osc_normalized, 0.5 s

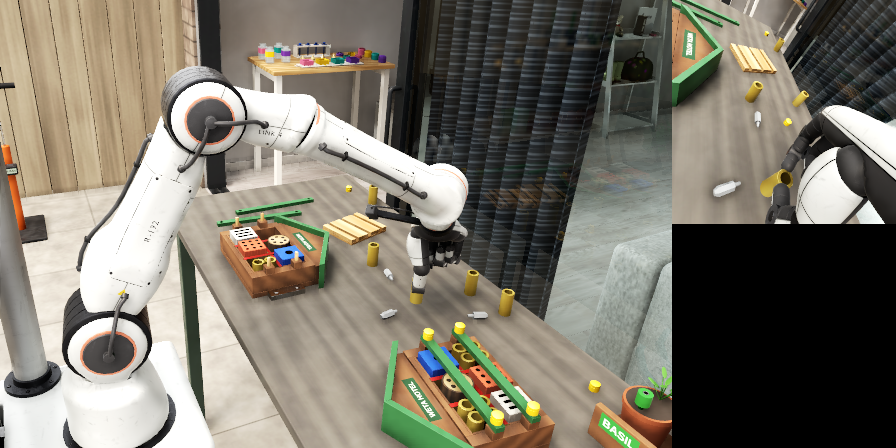R 664 58 78, 0 0 -100, 64 77 0, 7, tips 24 45 154, 25 85 157, 9 62 91, -14 59 80, -31 59 73. Base. Camera 15 -785 720, 42 79 -44, 89 -45 4

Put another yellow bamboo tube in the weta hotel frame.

[-0.491, 0.479, 0.178, -0.006, 0.010, -0.442, 1.00, 0.000, 0.000, 0.000, 0.000, 0.000, 0.000, 0.000, 0.014, -0.007, -0.003, 0.008, 0.001, 0.000, 0.000, 0.000, 0.000, 0.000, 0.000]
